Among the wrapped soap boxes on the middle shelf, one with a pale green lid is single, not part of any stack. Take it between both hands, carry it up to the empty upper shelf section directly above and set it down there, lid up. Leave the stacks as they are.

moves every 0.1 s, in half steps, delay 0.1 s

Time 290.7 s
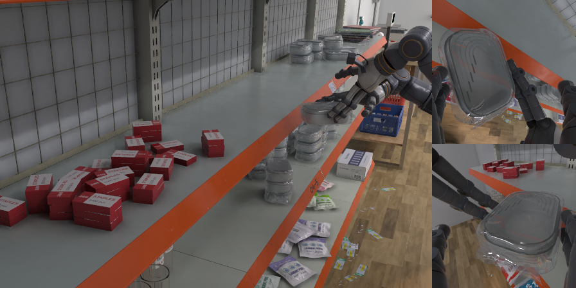C520 R584578544421518441442508581126t500425646i512574647m488574646e653577575 L581570546449563558525446580126t500575646i512426646m488425647e627546505

R422468555 L420468574m500514504
R418482556497498501500 L417482577504506501500
R415494557500498500500i500490503 L415494578504506499500
R416500555501498498500m500484505 L415502576
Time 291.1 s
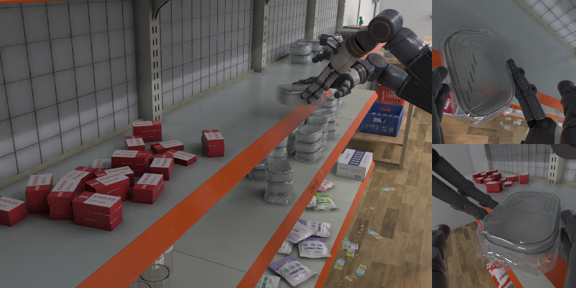C520 R568573558420516443443508582126t500425646i512574647m488574646e636573586 L564564559449563559527447580126t500575646i512426646m488426646e611541517

R418508556499498496500 L418510575507504498500
R421514553499498496500 L420516574
R429522547m500484505 L429524568505504497500m500514505
R441528536499496497500i500491503 L440530559505502497500
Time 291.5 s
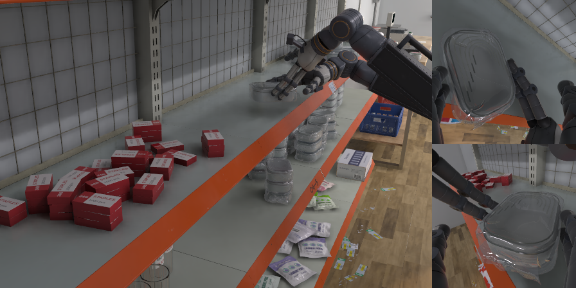C520 R553575570420519444444509582126t500425646i512573647m488574647e624572595 L549566571451563560527446579126t500575646i512426646m488426646e598541525

R459532523 L458532546
R474532511 L475534532
R487526500500496500500 L489528522m500515505
R496518492 L497518516
